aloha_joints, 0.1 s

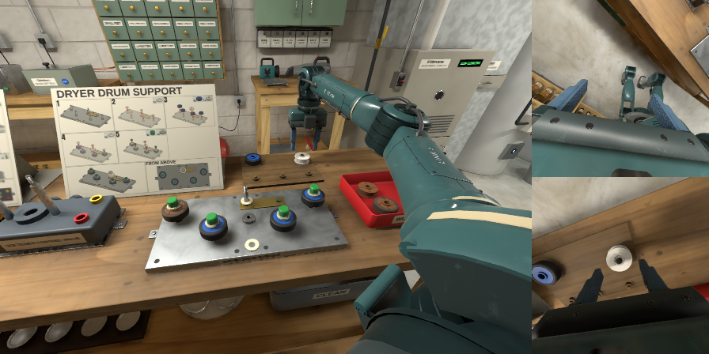R joints 95 53 -84 42 -95 100 -158, 538 -538 72, -1 1 -100, -55 -84 0, 64. L joints -6 132 43 106 141 -104 42, 310 271 302, 0 1 -100, 0 -100 -1, 110. Torso joints 257. Base. Head -37 34. Camera 100 -53 383, 66 -49 -56, -60 -80 0
[-0.099, 2.297, 0.751, 1.857, 2.459, -1.810, 0.725, 1.00, 1.665, 0.922, -1.467, 0.736, -1.658, 1.744, -2.750, 0.58, 0.257, 0.000, 0.000, 0.000, -0.640, 0.600]

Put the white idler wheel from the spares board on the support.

[-0.099, 2.297, 0.751, 1.857, 2.459, -1.811, 0.725, 1.00, 1.659, 0.903, -1.469, 0.707, -1.662, 1.729, -2.760, 0.58, 0.257, 0.000, 0.000, 0.000, -0.638, 0.600]
